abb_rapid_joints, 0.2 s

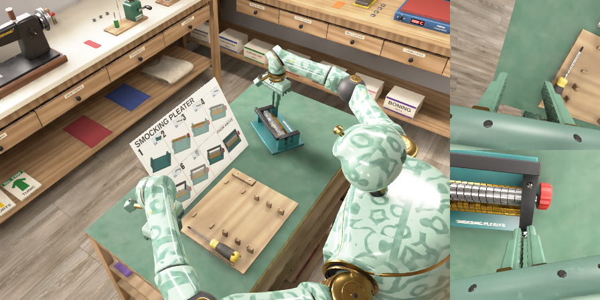R joints 102 56 -83 57 -135 119 70, 578 -512 90, 0 -1 -100, 94 -34 0, 8. L joints 124 45 -99 90 146 -119 85, 542 259 184, 0 0 -100, 0 -100 0, 52. Torso joints 248. Base. Camera 107 659 1097, 37 -60 -71, -87 -49 -4
T_ROB_R: MoveAbsJ [101.8,56.2,-82.8,57.1,-134.5,118.7,70.4], vmax, fine, tool0;
T_ROB_R: g_MoveTo 7.7;
T_ROB_L: MoveAbsJ [123.9,44.7,-99.4,89.8,145.9,-118.7,84.9], vmax, fine, tool0;
T_ROB_L: g_MoveTo 52.1;
Set_torso [247.9];
Set_base [0.0,0.0,0.0];

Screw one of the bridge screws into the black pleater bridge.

T_ROB_R: MoveAbsJ [99.7,56.1,-78.5,57.3,-137.9,120.6,100.3], vmax, fine, tool0;
T_ROB_R: g_MoveTo 0.0;
T_ROB_L: MoveAbsJ [123.8,44.7,-99.4,89.8,145.8,-118.7,84.9], vmax, fine, tool0;
Set_base [0.1,0.0,0.0];
